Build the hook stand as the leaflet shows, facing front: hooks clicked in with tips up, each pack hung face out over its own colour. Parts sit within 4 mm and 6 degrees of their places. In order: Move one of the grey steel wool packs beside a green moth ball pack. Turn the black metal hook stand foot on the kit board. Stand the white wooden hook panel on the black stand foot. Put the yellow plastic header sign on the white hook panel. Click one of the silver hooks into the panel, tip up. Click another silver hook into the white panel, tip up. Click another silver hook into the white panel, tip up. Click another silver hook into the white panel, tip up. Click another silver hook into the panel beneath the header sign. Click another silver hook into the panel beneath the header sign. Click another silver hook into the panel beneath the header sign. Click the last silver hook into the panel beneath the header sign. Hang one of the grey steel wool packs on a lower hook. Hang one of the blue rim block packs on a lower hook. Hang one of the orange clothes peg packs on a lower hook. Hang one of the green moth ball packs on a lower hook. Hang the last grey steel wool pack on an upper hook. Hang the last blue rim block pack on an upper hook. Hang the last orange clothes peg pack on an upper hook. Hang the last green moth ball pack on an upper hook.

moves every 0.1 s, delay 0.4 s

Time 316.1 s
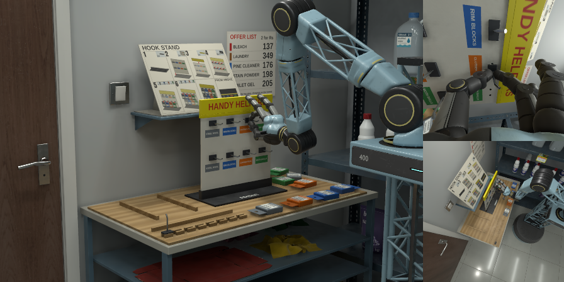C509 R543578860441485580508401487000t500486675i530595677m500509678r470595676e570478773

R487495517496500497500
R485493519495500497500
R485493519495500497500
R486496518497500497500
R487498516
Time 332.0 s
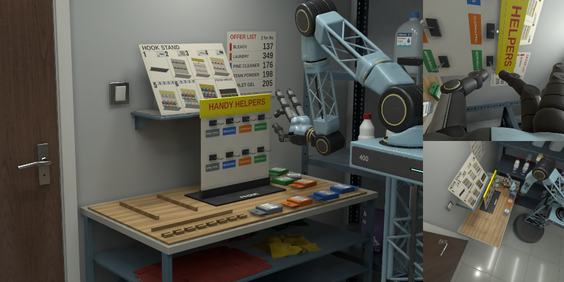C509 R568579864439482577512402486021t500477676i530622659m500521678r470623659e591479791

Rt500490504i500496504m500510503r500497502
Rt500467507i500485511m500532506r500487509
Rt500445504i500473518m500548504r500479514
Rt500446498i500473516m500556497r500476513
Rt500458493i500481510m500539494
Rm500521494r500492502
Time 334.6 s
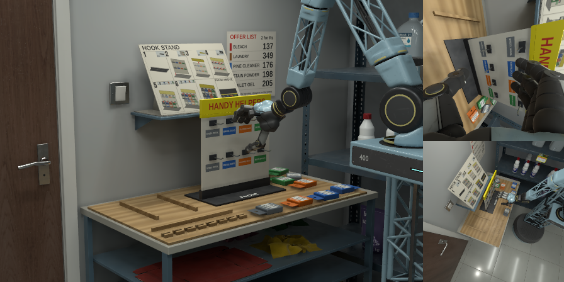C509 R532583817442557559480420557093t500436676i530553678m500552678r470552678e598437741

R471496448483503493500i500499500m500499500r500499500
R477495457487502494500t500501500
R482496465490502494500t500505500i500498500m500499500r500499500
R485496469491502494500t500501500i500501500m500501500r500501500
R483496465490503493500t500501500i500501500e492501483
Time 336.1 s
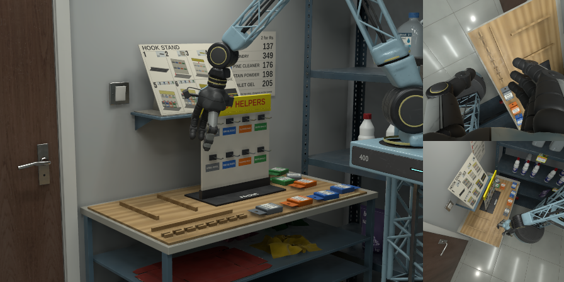C509 R495576742482598508483489598075t500449676i530548678m500548678r470548678e590433705

R488482437499511495500
R492482438501513500500
R493482441501515503500
R494485449501514503500
R494488460501511503500e507497487
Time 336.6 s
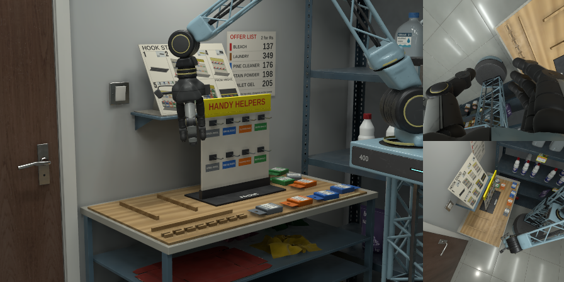C509 R487569711510599498500502600075t500449676i530548678m500548678r470548678e578440694

R497493477501506502500
R499497492500503501500
hold
hold
hold
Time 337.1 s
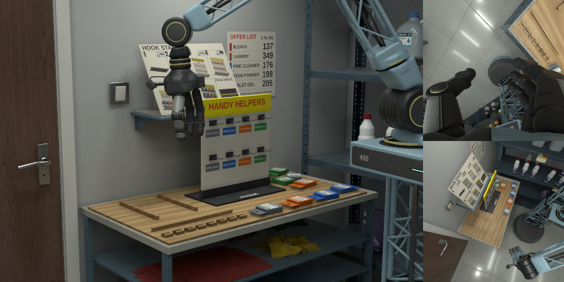C509 R483561683507600499522500598075t500449676i530548678m500548678r470548678e582439683

B500500499
B499500495
B499500488
B500500479
B500500472
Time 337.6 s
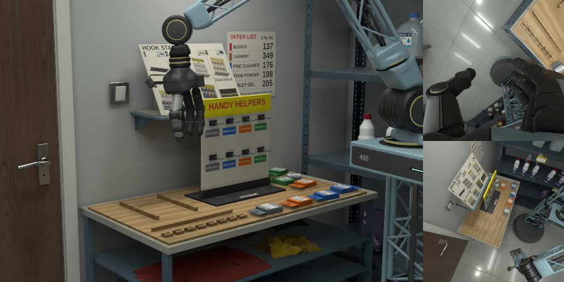C509 R483560681506600499525500597075t500449676i530548678m500548678r470548678e582439683

R499500501 B500500465
B499500458
B499500452
B499500446
R500500501 B500500440
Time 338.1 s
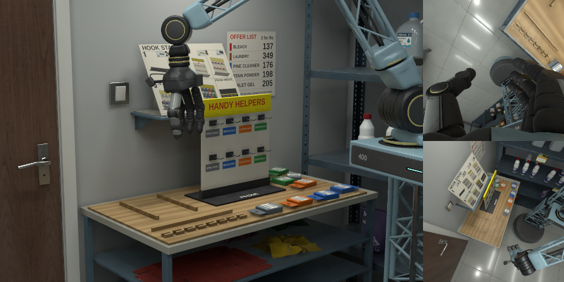C509 R481560692506600498531500595075t500449676i530548678m500548678r470548678e581439687

B499500434
B499500430
B499500426
B499500422
R500500500 B499500419
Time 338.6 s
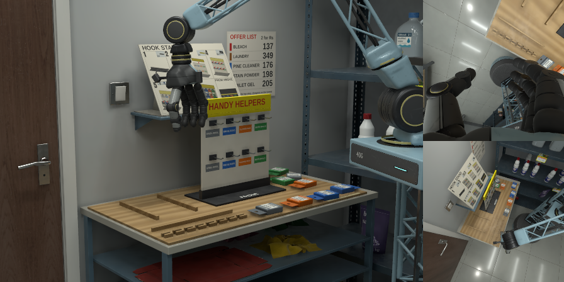C509 R482560725506600497547500588075t500449676i530548678m500548678r470548678e579439701

R501500501 B499500417
B499500415
B499500414
B499500413
B499500413
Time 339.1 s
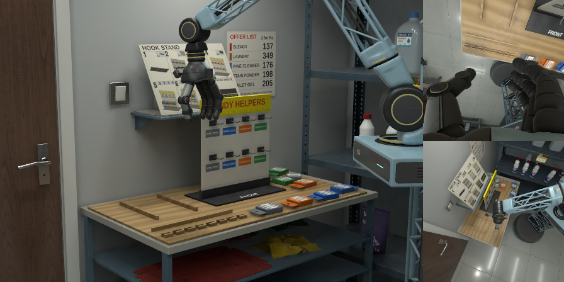C509 R493560771505600496569500572075t500449676i530548678m500548678r470548678e580439722

B499500414
B499500416
B499500418
B498500420
B499500423
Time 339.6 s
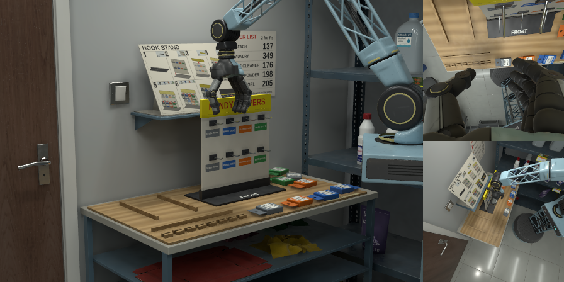C509 R520560818503600494587500549075t500449676i530548678m500548678r470548678e588439744

B499500428
B499500433
B499500438
R500499499 B499500442
B499500448
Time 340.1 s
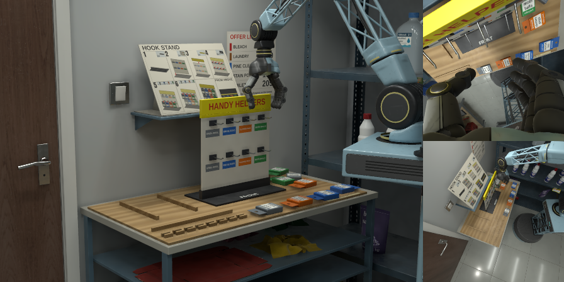C509 R557560852501600494597500523075t500449676i530548678m500548678r470548678e602439763

B499500455
B500500462
R499500499 B500500469
B500500476
B500500484
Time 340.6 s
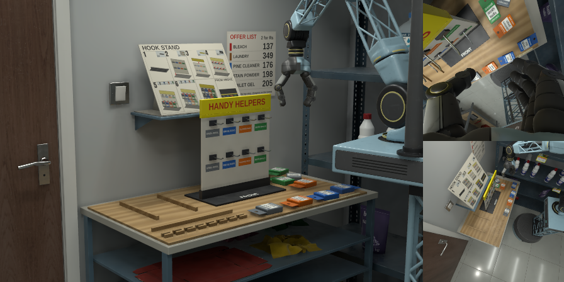C509 R588560870500600493600500503075t500449676i530548678m500548678r470548678e615439774

R499499499 B500500491
R498500500
hold
hold
hold
